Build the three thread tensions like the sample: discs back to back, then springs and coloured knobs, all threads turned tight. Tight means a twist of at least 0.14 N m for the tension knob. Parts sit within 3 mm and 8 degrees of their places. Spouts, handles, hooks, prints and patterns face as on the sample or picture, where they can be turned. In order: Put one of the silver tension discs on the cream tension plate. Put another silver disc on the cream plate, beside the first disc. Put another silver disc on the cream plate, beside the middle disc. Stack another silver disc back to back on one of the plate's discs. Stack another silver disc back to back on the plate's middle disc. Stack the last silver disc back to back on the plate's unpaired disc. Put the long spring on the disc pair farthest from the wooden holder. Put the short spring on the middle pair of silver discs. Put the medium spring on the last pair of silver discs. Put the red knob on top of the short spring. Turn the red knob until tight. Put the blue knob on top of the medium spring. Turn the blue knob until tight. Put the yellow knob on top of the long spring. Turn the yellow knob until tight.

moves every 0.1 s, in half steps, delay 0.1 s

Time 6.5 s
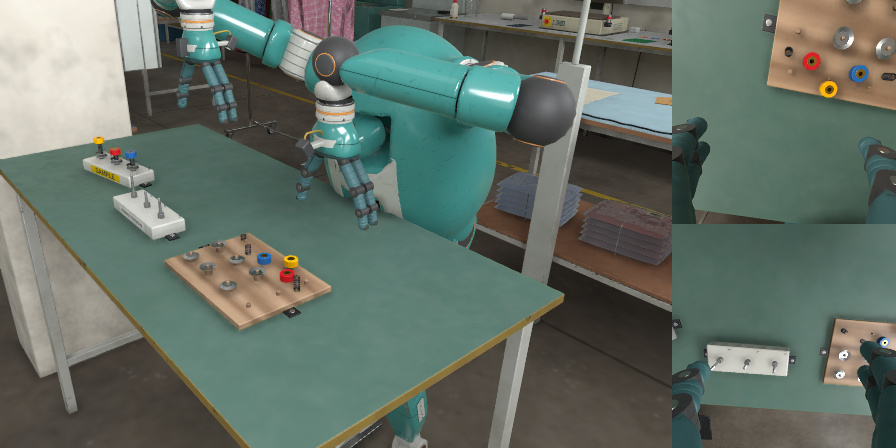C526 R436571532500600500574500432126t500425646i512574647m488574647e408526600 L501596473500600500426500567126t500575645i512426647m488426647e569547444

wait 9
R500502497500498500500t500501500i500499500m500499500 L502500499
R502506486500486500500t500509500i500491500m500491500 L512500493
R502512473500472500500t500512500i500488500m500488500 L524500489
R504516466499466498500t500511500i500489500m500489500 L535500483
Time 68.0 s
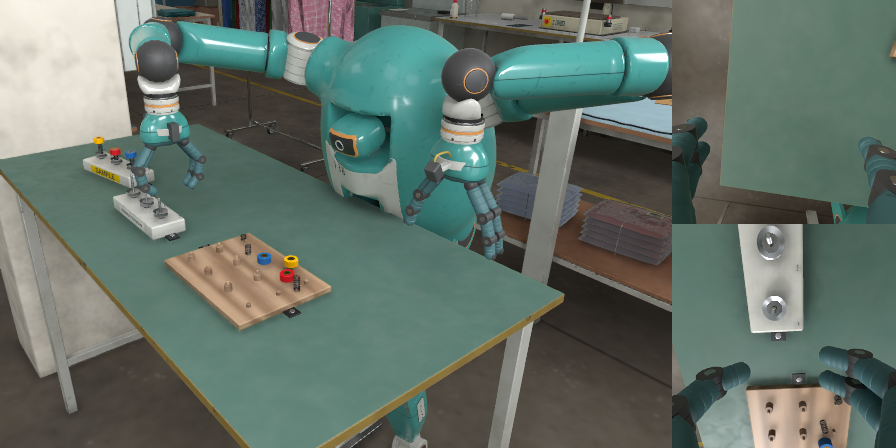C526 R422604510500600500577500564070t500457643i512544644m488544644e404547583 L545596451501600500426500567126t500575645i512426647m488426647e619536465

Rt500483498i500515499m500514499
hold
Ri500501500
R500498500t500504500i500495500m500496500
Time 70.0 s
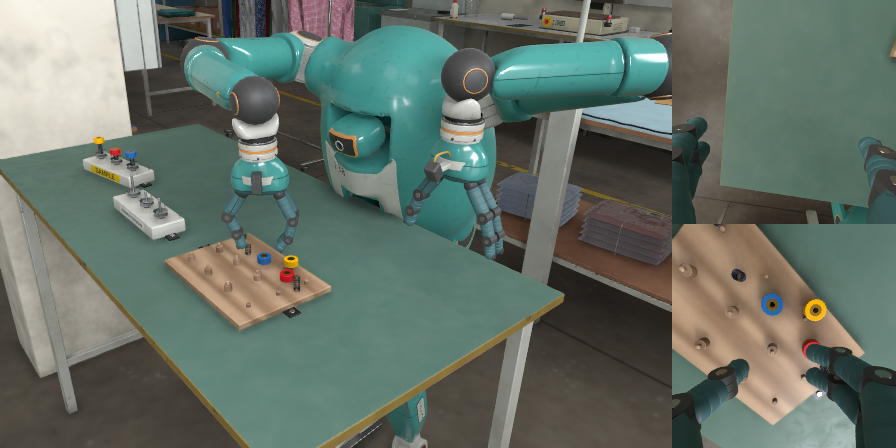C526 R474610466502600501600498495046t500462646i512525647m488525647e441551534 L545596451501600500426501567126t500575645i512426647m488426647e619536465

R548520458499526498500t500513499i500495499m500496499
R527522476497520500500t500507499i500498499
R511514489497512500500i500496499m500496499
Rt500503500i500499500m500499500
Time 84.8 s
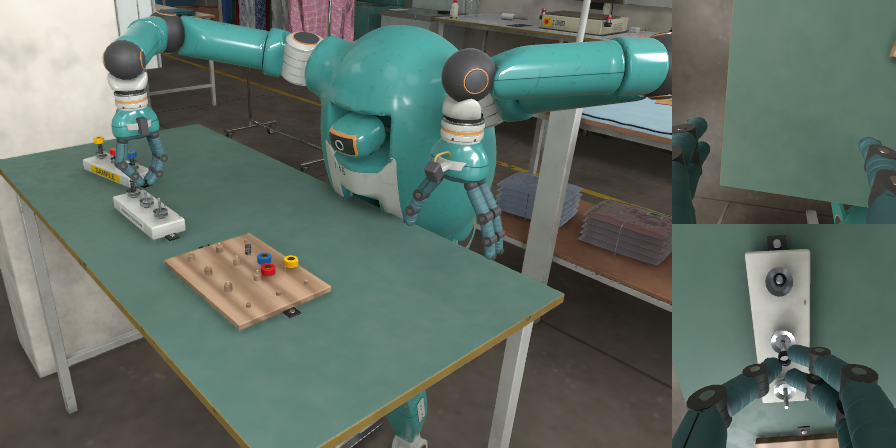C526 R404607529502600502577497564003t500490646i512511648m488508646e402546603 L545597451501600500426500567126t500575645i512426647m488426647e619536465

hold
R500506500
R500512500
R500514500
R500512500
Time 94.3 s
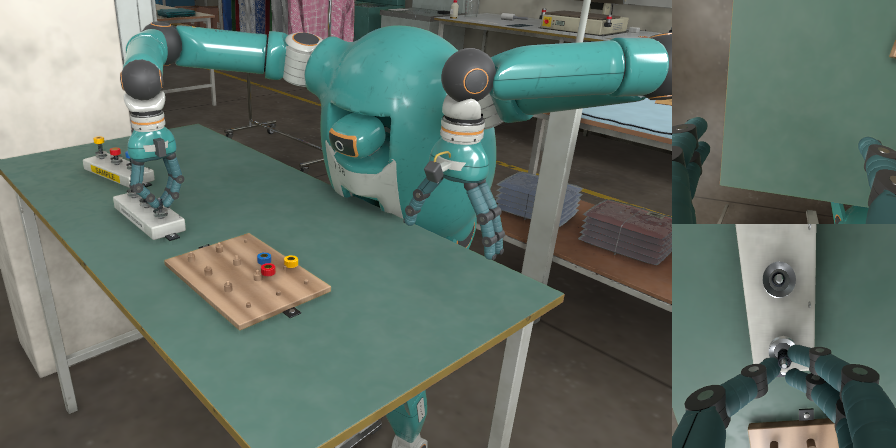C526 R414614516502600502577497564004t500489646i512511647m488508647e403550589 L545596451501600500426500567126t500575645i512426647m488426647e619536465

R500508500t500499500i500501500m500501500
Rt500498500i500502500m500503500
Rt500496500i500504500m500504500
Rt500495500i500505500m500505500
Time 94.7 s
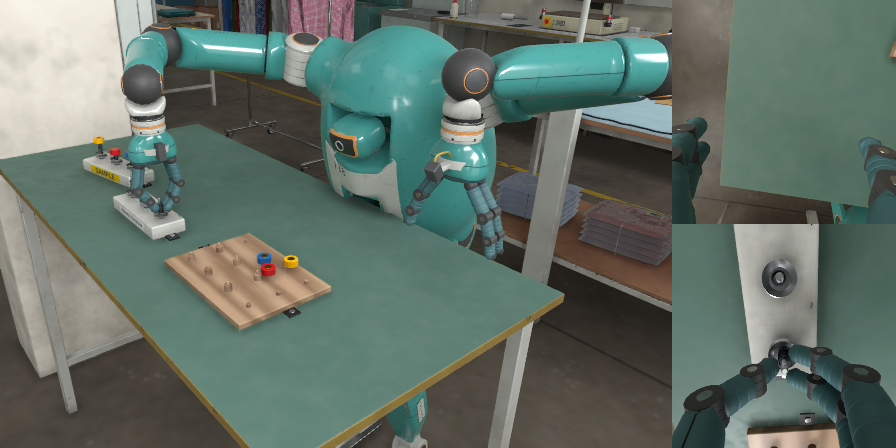C526 R414615516502600502577498564007t500487646i512513647m488510647e403551589 L545596451501600500426500567126t500575645i512426647m488426647e619536465

Rm500506500
Ri500502499
Ri500500499
Rm500501500
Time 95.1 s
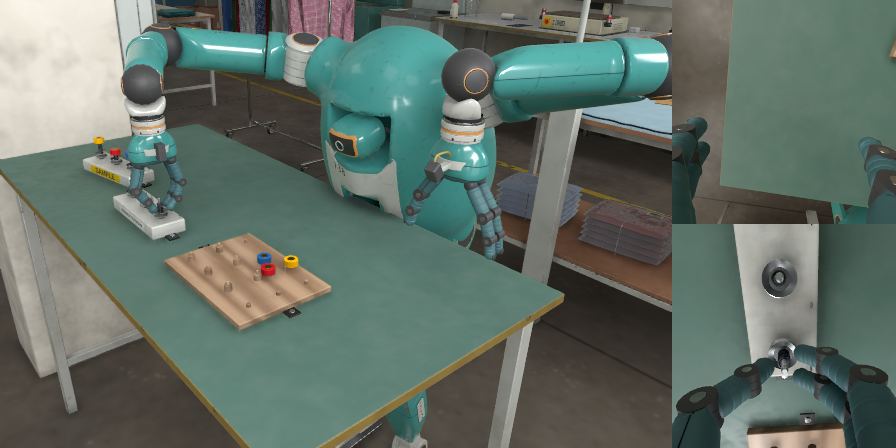C526 R414615516502600502577497564016t500483646i512517647m488515647e403551589 L545596451501600500426500567126t500575645i512426647m488426647e619536465

hold
R502498499500502500500t500497499i500503500m500504500
R506488495500508500500t500493499i500507500m500507500
R516480488500516500500e504484489
R536484472500526500500e508486468
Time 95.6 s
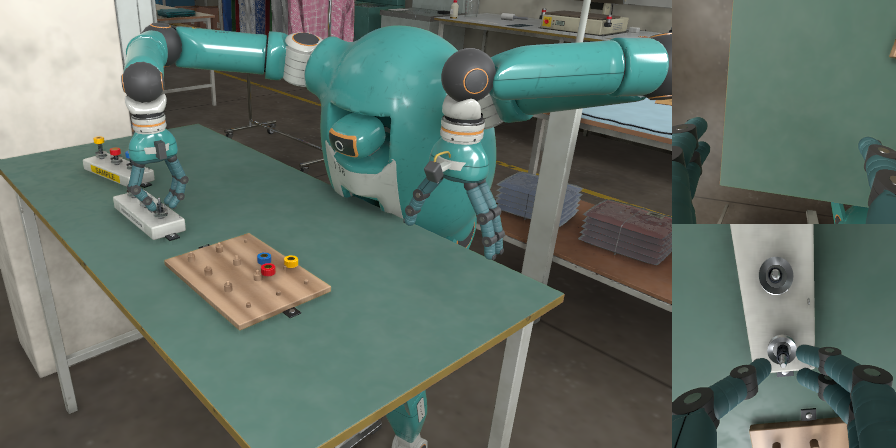C526 R415614516502600502580498561024t500479645i512520647m488520647e403551589 L545596451501600500426501567126t500575645i512426647m488426647e619536465

R556492454500532500500e512494450
R567502446500536500500
R570502443500536500500
R568504445500536500500
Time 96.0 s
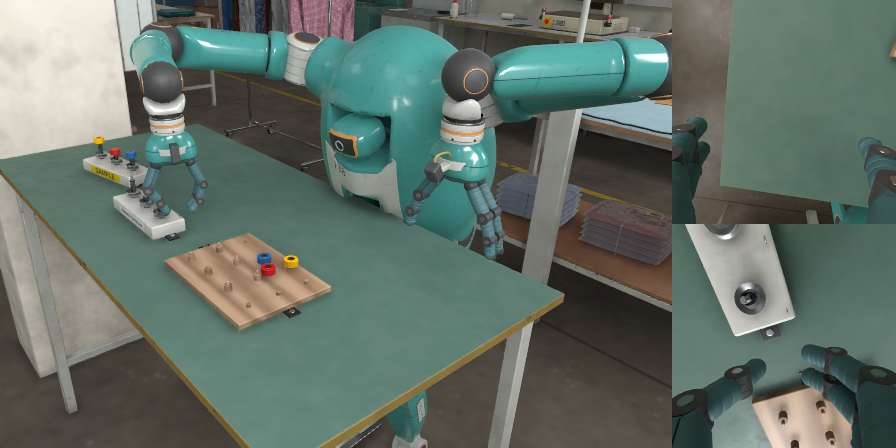C526 R428612506502600501592498539030t500476645i512523647m488523647e405549579 L545597451501600500426501567126t500575645i512426647m488426647e619536465

R568504445498536501500
R570506443498536501500e533498434
R570506443500538500500
R570504443500538500500
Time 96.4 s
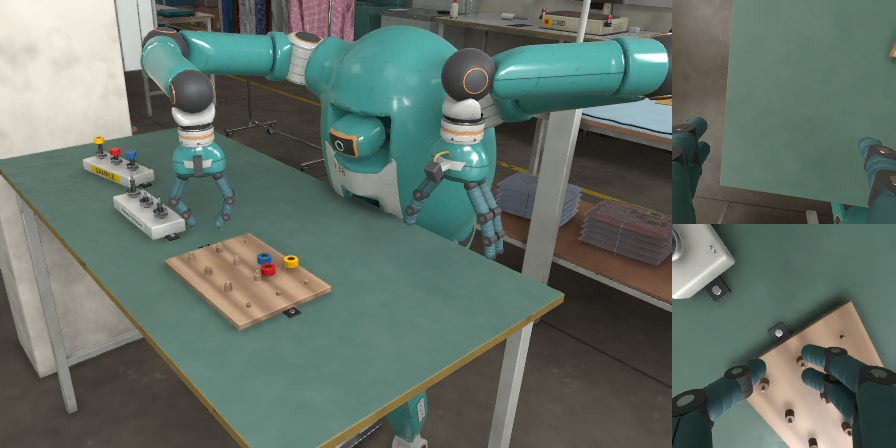C526 R443613493501600500599499513030t500476645i512523647m488523647e412550564 L545596451501600500426501567126t500575645i512426647m488426647e619536465

R570506443500536500500
R568504445498536501500
R568506445498536501500e555498440
R567508446500536500500
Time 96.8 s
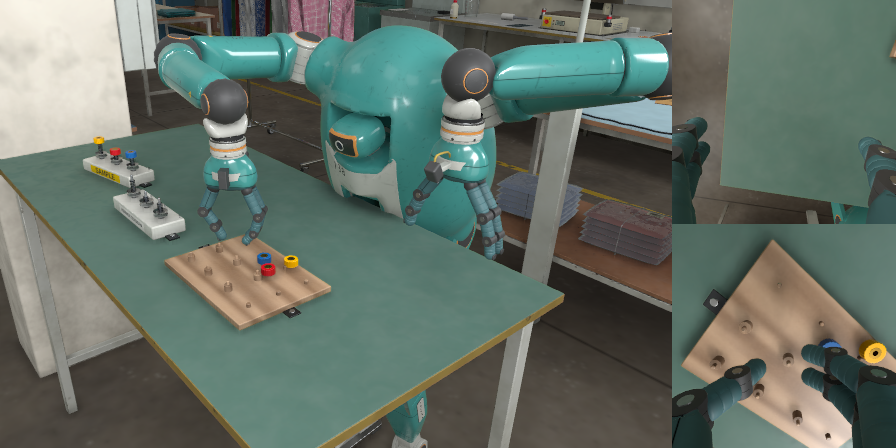C526 R458615481501600500599499485030t500476645i512523647m488523647e422551549 L545596451501600500426501567126t500575645i512426647m488426647e619536465

R565508447500536500500
R548516461500532500500
R530518474498524501500
R513512490498514501500
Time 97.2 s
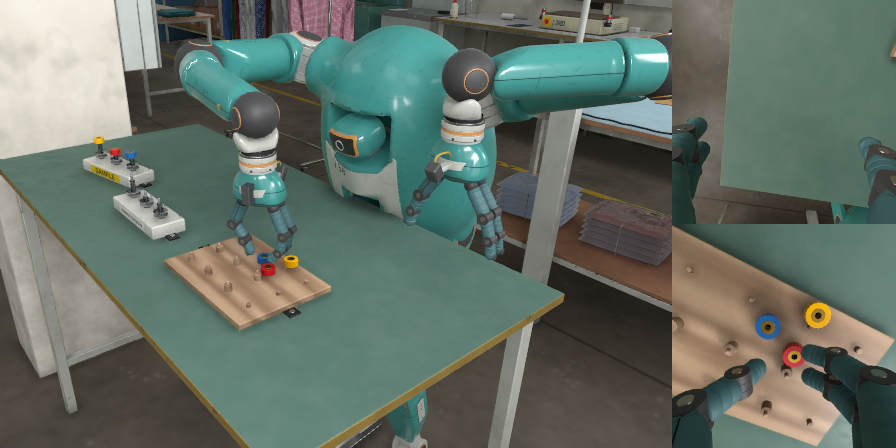C526 R471617471500600500592500461030t500476645i512523647m488523647e435552538 L546597451501600500426500567126t500575645i512426647m488426647e619536465

hold
R500500500
R500500500
R500502500
R500512500
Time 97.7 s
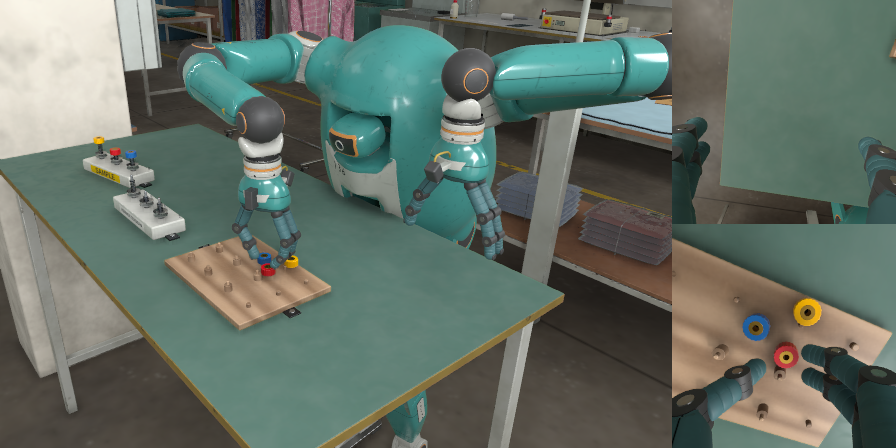C526 R472618471500600500590500457030t500476645i512523647m488523647e436553537 L545596451501600500426500567126t500575645i512426647m488426647e619536465

R501522502
R501526502502500499500
R502524499
R502514499
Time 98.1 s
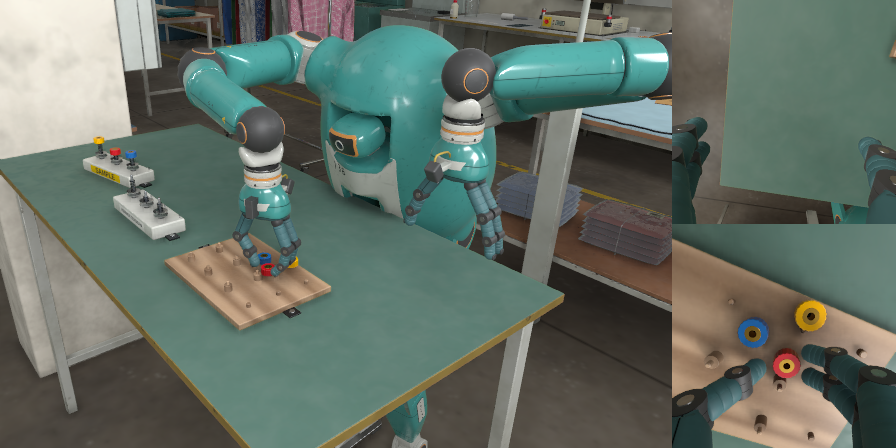C526 R472623471500600500590500457030t500476645i512523647m488523647e436555536 L545596451501600500426500567126t500575645i512426647m488426647e619536465

R500504500
hold
Rt500503500i500496500m500496500
Rt500504500i500495500m500495500
Ri500495500
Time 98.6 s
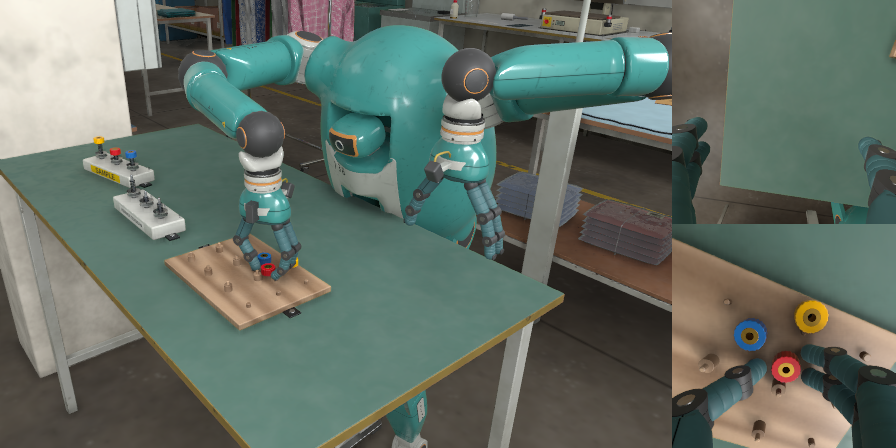C526 R472624471500600500590500457028t500477645i512522647m488522647e437557536 L546596451501600500426500567126t500575645i512426647m488426647e619536465

Rt500504500i500495500m500495500
Rt500504500i500495500m500495500
Rt500504500i500495500m500495500
Rt500499500i500495500m500498500
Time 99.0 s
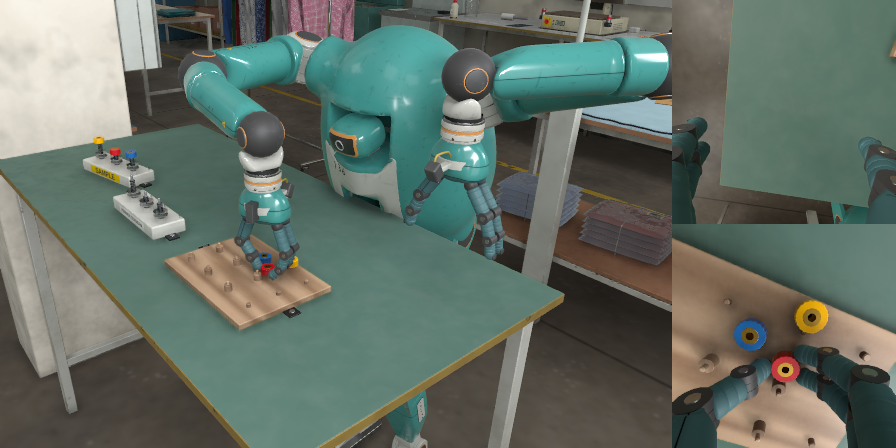C526 R472624471500600500590500457019t500481645i512517647m488517647e437557536 L546596451501600500426500567126t500575645i512426647m488426647e619536465

Rt500502499i500498499m500498499
Rt500506498i500496498m500496498
Rt500508497
Rm500496499
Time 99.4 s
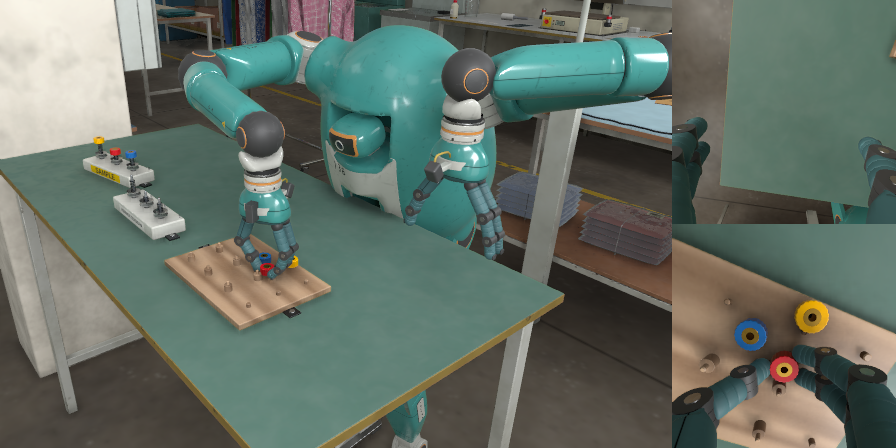C526 R472624471500600500590500457018t500481645i512515647m488516646e437557536 L545596451501600500426500567126t500575645i512426647m488426647e619536465

Ri500496499
hold
Rt500506499
Ri500495498
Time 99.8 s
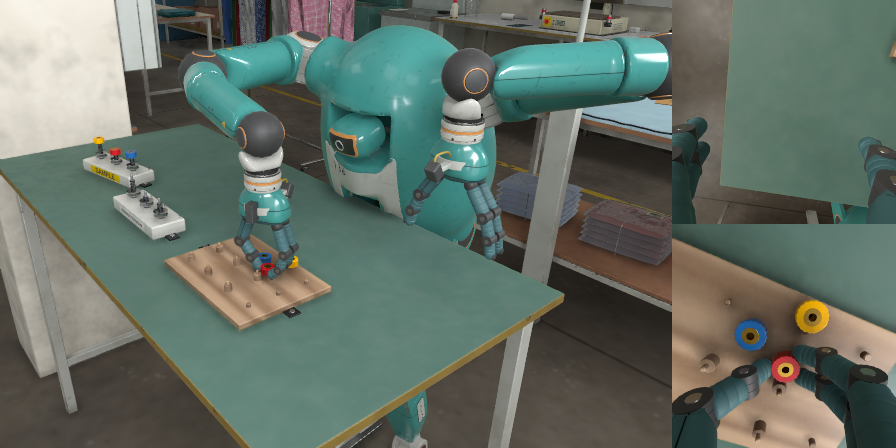C526 R472624471500600500590500457017t500482645i512516647m488516647e437557536 L545596451501600500426500567126t500575645i512426647m488426647e619536465

R500498500500498500500
R498486501500492500500
R494472505500484500500
R477464520500474500500e475472520
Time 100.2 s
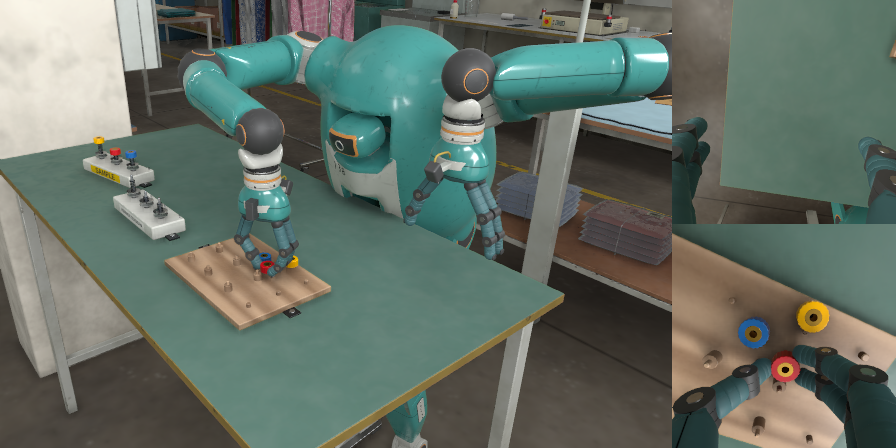C526 R472622471500600500592500461017t500482645i512516646m488516647e436556536 L545596451501600500426500567126t500575645i512426647m488426647e619536465

R460464536500466500500
R445472547500462500500
R441480551500462500500
R439488552500464500500
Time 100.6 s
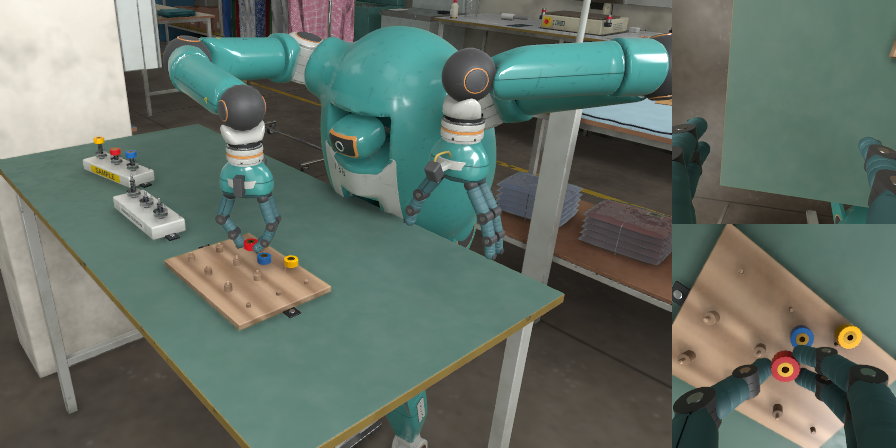C526 R462615479500600500599500486017t500482645i512516646m488516647e428551543 L545596451500600500426500567126t500575645i512426647m488426647e619536465

R439490552500464500500e451490558
R437490553500462500500e455488560
R440490554500462500500
R440490554500462500500
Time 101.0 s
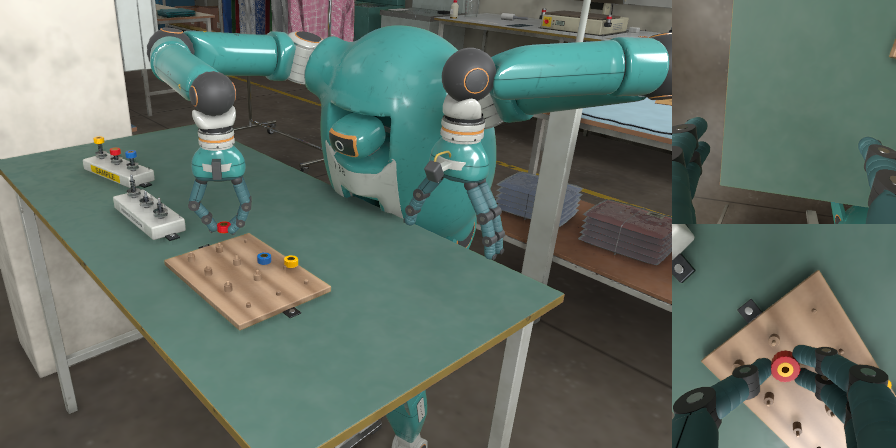C526 R449613490500600499599500514017t500482645i512516646m488516647e417549556 L546596451500600500426500567126t500575645i512426647m488426647e619536465

R439490552501464502500
R439488552501464502500
R437488553502462499500
R439490552502462499500e478488563
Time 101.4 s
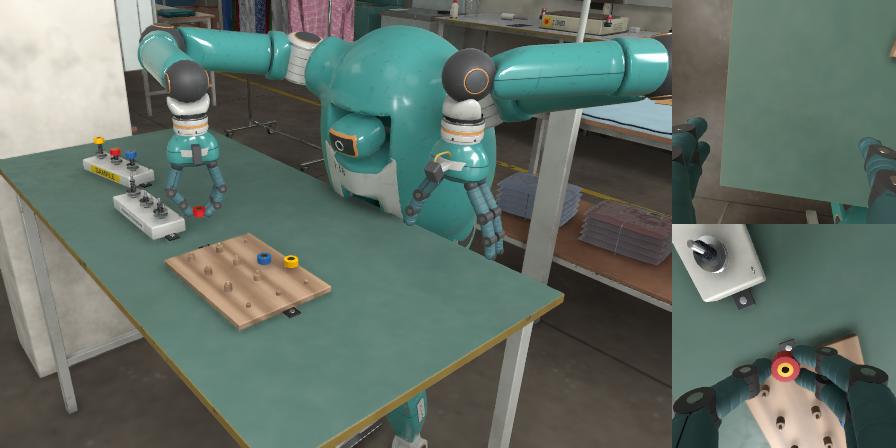C526 R435610502500600500591500541017t500482645i512516646m488516647e409549570 L546596451501600500426500567126t500575645i512426647m488426647e619536465

R439490552500464500500
R439488552500464500500
R439490555501462502500
R439490552501462502500
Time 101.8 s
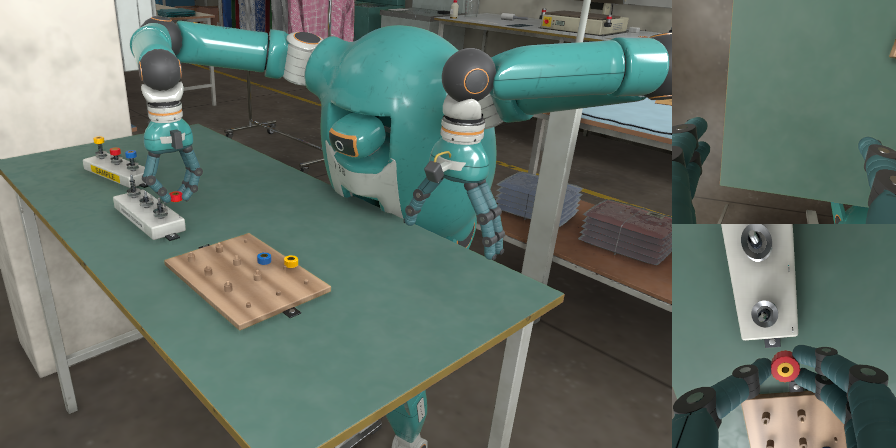C526 R420608515500600500574500567017t500482645i512516646m488516647e403547588 L545596451501600500426500567126t500575645i512426647m488426647e619536465

R439490552500462500500
R437490553500462500500
R441494551500464500500
R455504540500468500500e500492543
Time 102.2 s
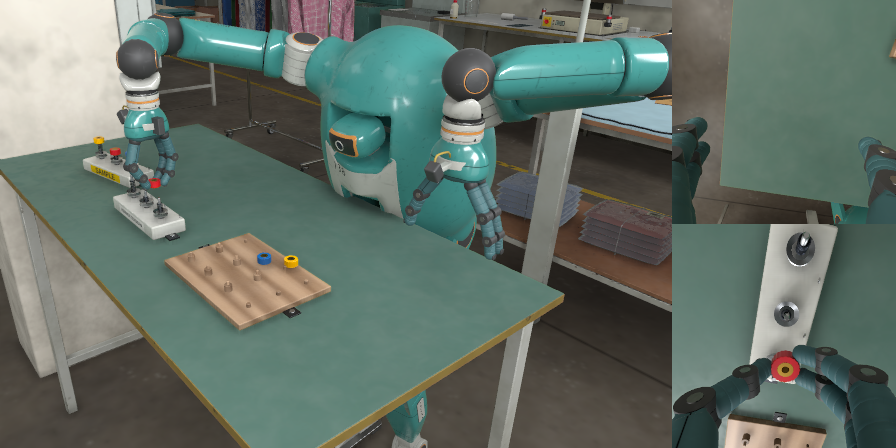C526 R408606525500600500555500583017t500482645i512516646m488516647e402547598 L545596451500600500426500567126t500575645i512426647m488426647e619536465

R471510525501470502500e501496527
R486508511501460502500e500502513
R497504502500452500500
R500502500500468500500
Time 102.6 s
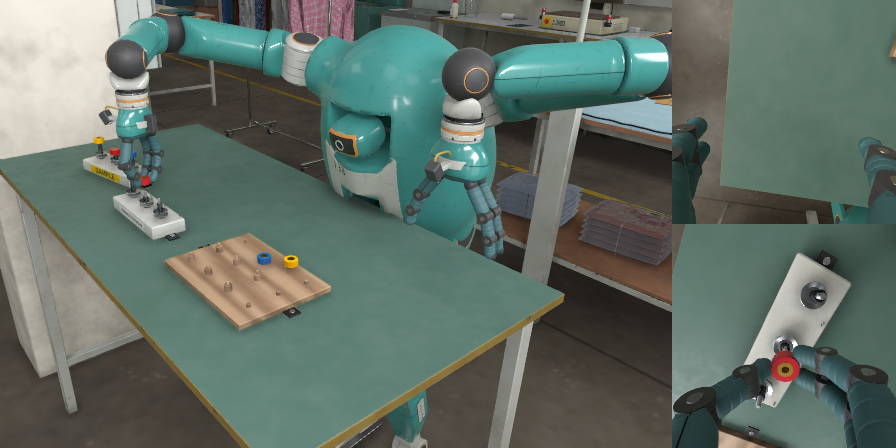C526 R403607530500600501530499595017t500482645i512516646m488516647e402546605 L546597451501600500426500567126t500575645i512426647m488426647e619536465

hold
R500500500500498500500
hold
R502500499
hold
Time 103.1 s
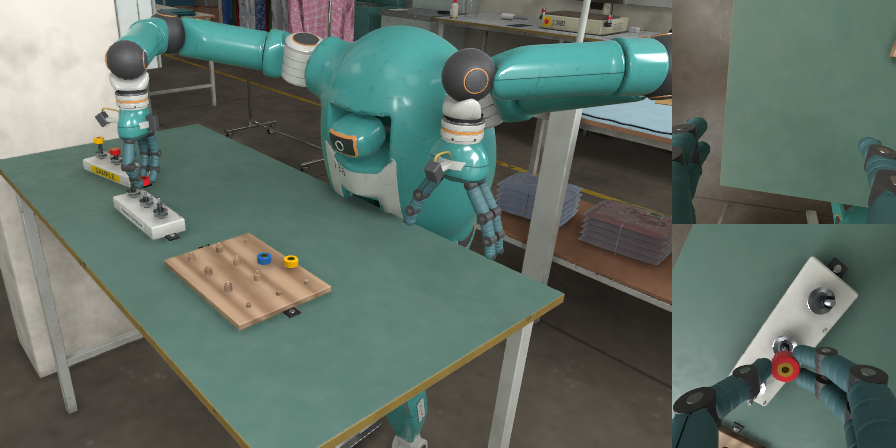C526 R403607530500600500520500598017t500482645i512516646m488516647e402547605 L545596451501600500426500567126t500575645i512426647m488426647e619536465

hold
R500506500
R501512502
R501514502
R500512500
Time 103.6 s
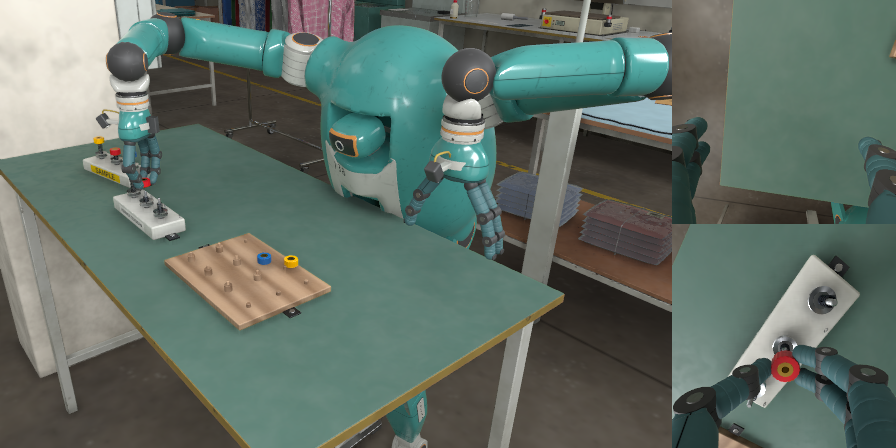C526 R403609530500600500520500598017t500482645i512516646m488516647e402547605 L545596451501600500426500567126t500575645i512426647m488426647e619536465

R502510499
R502510499t500506497i500496499m500495498
R500512500
R498514501
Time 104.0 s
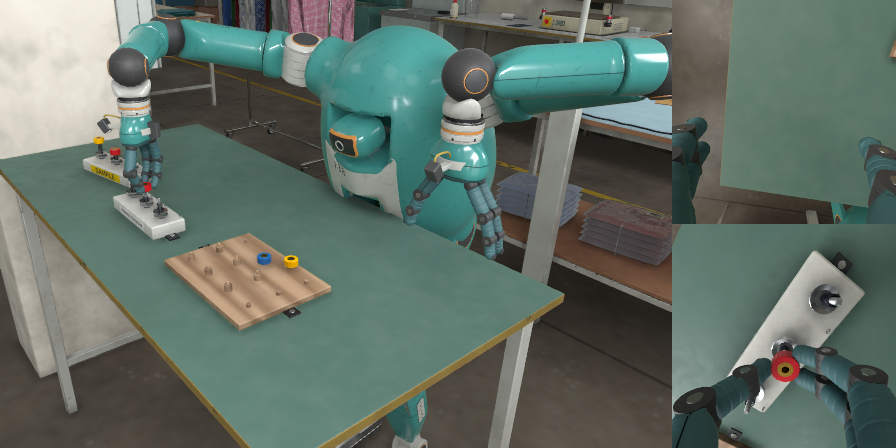C526 R403611530500600500520500598017t500482645i512516646m488516647e402548604 L545596451501600500426500567126t500575645i512426647m488426647e619536465

R500510500
Rt500504499i500497499m500497499
hold
Rt500505498i500496499
R500502500500508500500t500508498i500495499m500496499
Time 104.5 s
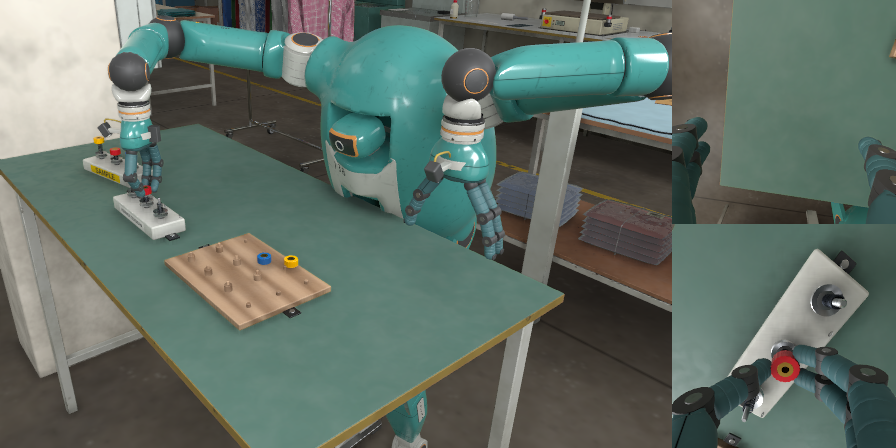C526 R403613530500600500520500598017t500482645i512516647m488515646e402549604 L545596451501600500426500567126t500575645i512426647m488426647e619536465

R500502500500546500500t500512495i500492497m500492497
R498502501500586500500t500513495i500491497
R498502501500604500500i500490497m500491497e501492502
R498500501500608500500
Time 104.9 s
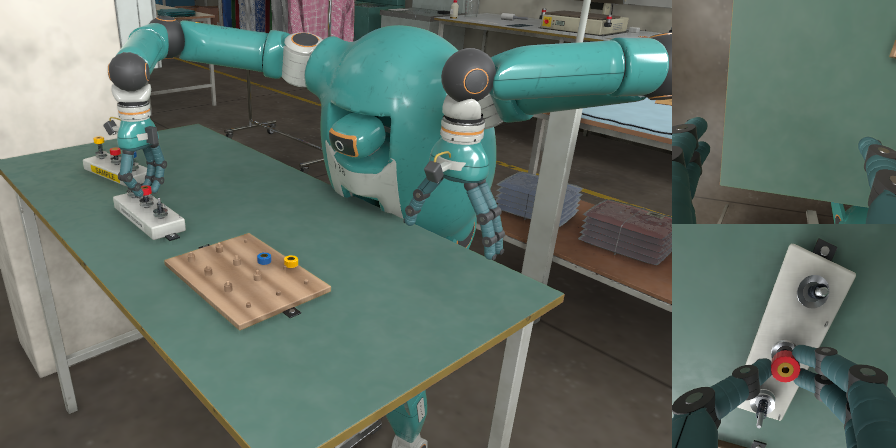C526 R403613530500600500551500586016t500483645i512515646m488515646e402549604 L545596451501600500426500567126t500575645i512426647m488426647e619536465

R498500501500610500500
R498502501500610500500
R500502503500608500500e501492502
R500502503500608500500
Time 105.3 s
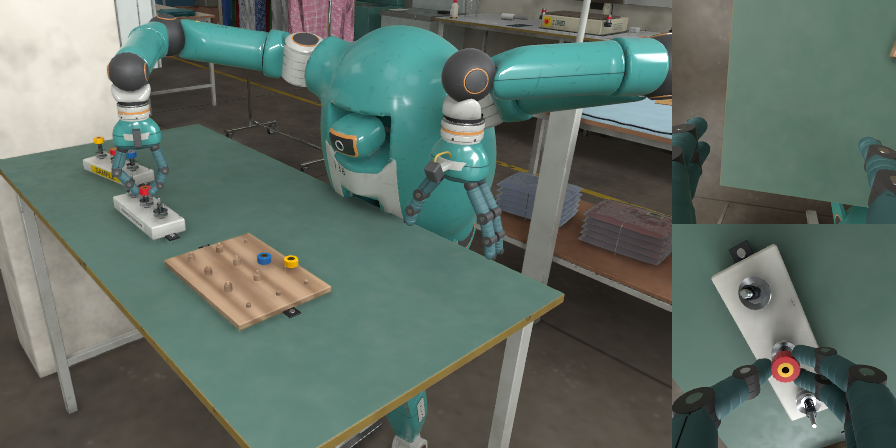C526 R403613530500600500598500521015t500483645i512515647m488515646e402548605 L546596451501600500426500567126t500575645i512426647m488426647e619536465

R500502503500608500500
R500502503500608500500
R500502503502608499500e501492502
R502502503502608499500
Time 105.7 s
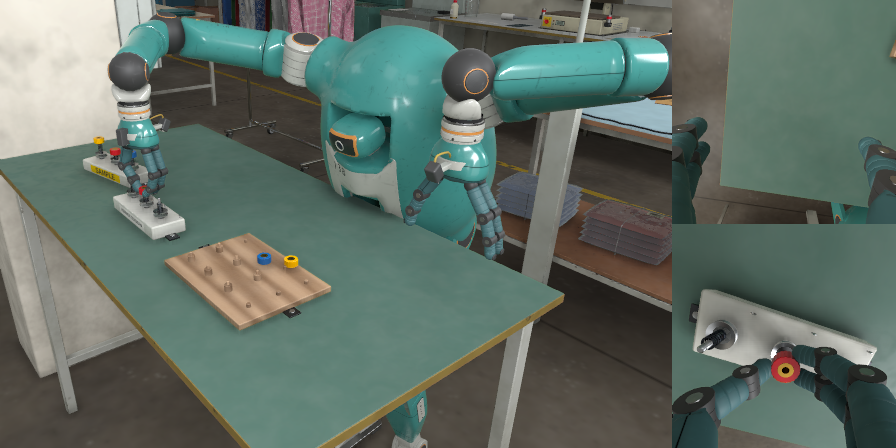C526 R403613530500600500582500443015t500483645i512515647m488515646e402547605 L546596451501600500426500567126t500575645i512426647m488426647e619536465

R502502503500608500500
R502502503500610500500
R502502503500608500500
R503502500502610499500e502490499
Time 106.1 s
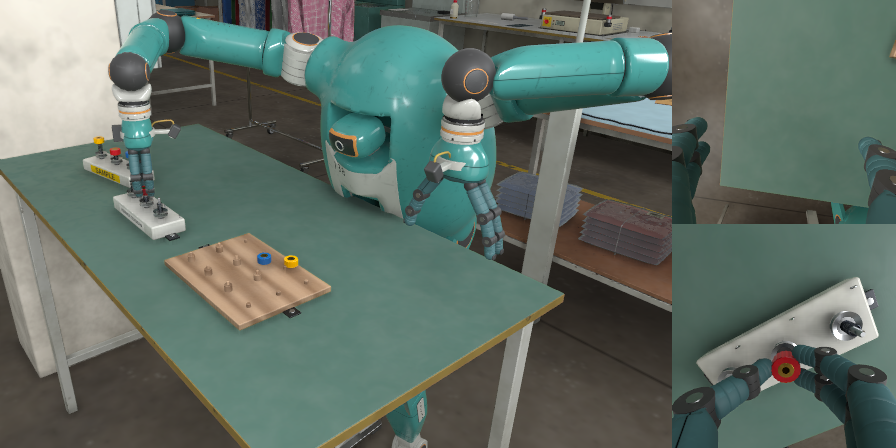C526 R403613531500600500516500401015t500483645i512515647m488515646e402546605 L545596451501600500426500567126t500575645i512426647m488426647e619536465

R503502500502608499500
R503502500502608499500
R503502500500610500500
R503502500500608500500
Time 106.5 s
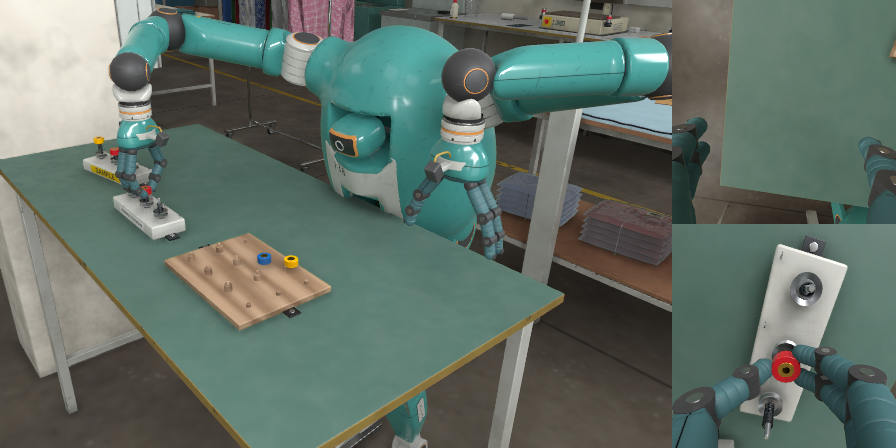C526 R403613531500600500439500421015t500483645i512515647m488515646e402545605 L545596451501600500426500567126t500575645i512426647m488426647e619536465

R503502500502608499500e502490499
R503502498502608499500
R503502498500610500500
R502502499500610500500
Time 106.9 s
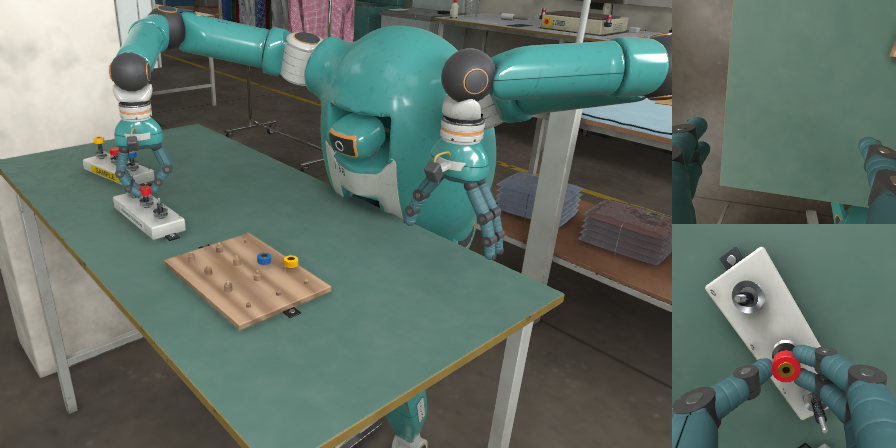C526 R403613530500600500400500491015t500483645i512515647m488515646e402544605 L545597451501600500426500567126t500575645i512426647m488426647e619536465

R502502499500608497500
R502502499502608499500t500509497i500492497m500494498e502490496
R500502497500610500500t500503499i500497499m500498499
R500502497500602500500t500499500i500501500m500501500
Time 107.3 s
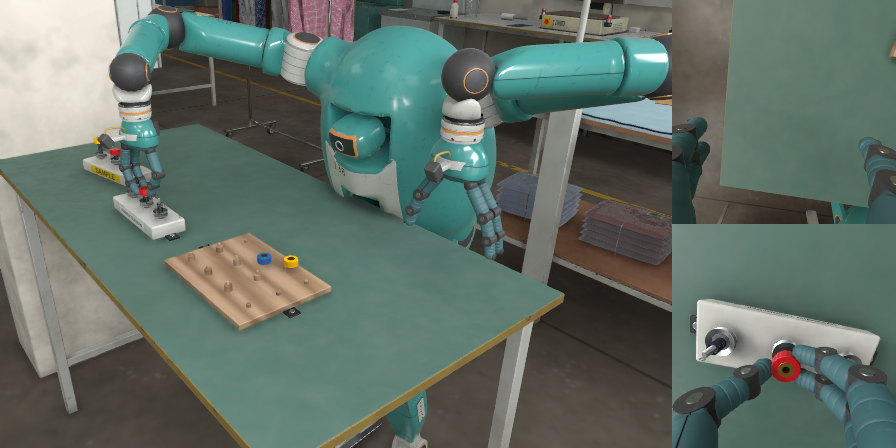C526 R403613530500600500432500574016t500483645i512516647m488515646e403542604 L545596451501600500426501567126t500575645i512426647m488426647e619536465

R502502499499564498500t500498500i500502500m500502500
Rt500497500i500503500m500503500
R502502499500504500500t500497500i500503500m500503500
hold
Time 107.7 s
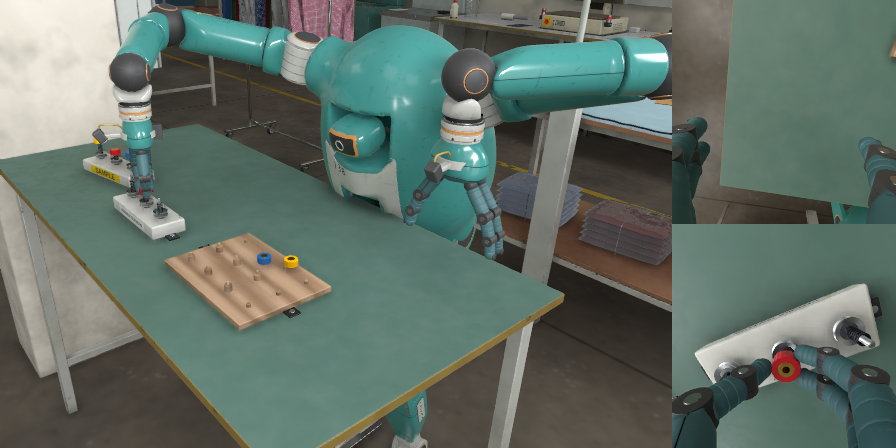C526 R403613530500600500465500594020t500481645i512517647m488517646e403542604 L545596451501600500426500567126t500575645i512426647m488426647e619536465

Rt500501500i500502500
R500498500500490500500t500501500
R500498500500452500500i500501500
R501500502500412500500
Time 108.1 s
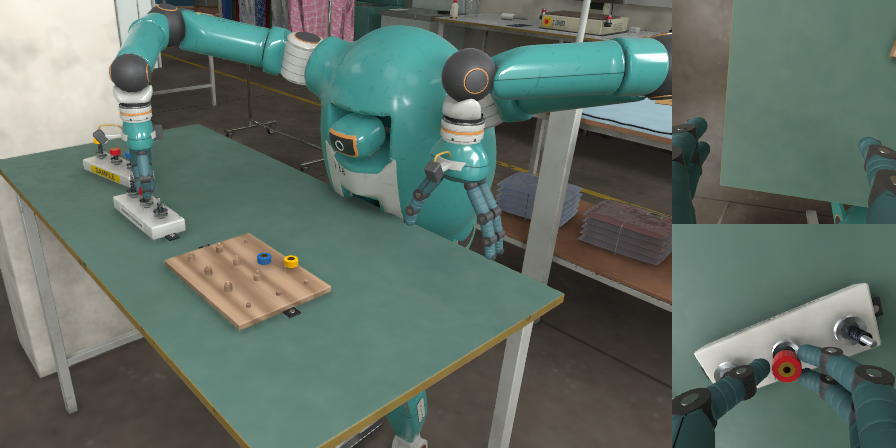C526 R403613530500600500463500593023t500480645i512520647m488520646e403542604 L545596451501600500426500567126t500575645i512426647m488426647e619536465

R501500502500394500500t500499500i500501500m500501500e500502503
R500500503500390500500
R498498501500390500500
R500500503500388500500t500499501e500502503
